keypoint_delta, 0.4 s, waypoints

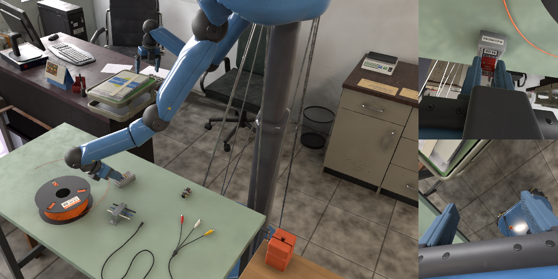R -292 801 1703, -16 99 4, 86 11 50, 94. L -351 988 1111, 43 77 47, -76 3 65, 23. Base. Camera 1852, 2 58 81, 100 -3 0

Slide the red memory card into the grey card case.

L500508500517500486483502516 B500500500
